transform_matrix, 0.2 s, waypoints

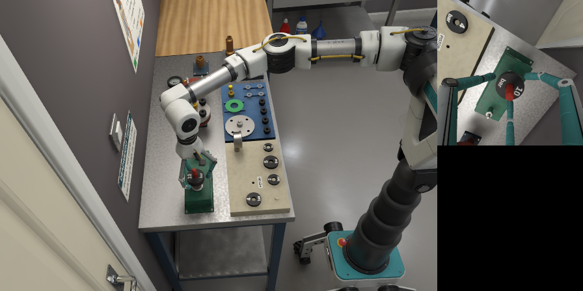R 692 -66 122, 0 0 -100, 100 2 0, 69, tips 0 -41 199, 35 20 199, -36 21 200. Base. Camera 565 634 1145, 3 -63 -78, -100 2 -6
matrix: -0.015 1.000 -0.002 0.692 1.000 0.015 0.001 -0.066 0.001 -0.002 -1.000 0.122; gripper: 0.069; thumb: 0.000 -0.041 0.199; index: 0.035 0.020 0.199; middle: -0.036 0.021 0.200
base: 0.000 0.000 0.000

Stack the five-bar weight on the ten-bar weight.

matrix: -0.015 1.000 -0.002 0.690 1.000 0.015 0.001 -0.066 0.001 -0.002 -1.000 0.149; gripper: 0.070; index: 0.036 0.021 0.200
